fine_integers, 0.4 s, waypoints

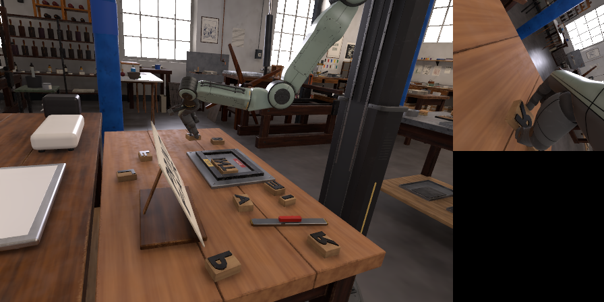R 546 -278 63, -39 -10 -91, 21 -98 2, 24, tips 20 26 149, 20 85 150, 8 52 82, -13 48 74. Base. Camera 737 877 403, -28 -90 -34, -96 27 8
54551,-27840,6257,29958,3171,-6280,2359,1971,2594,14866,1998,8511,15001,826,5214,8242,-1338,4840,7351,0,0,0

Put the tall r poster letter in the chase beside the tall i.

53698,-25088,8877,27841,9184,-5814,871,2110,4486,14463,2257,6622,14587,827,5271,7695,-1339,4983,6908,1,0,0
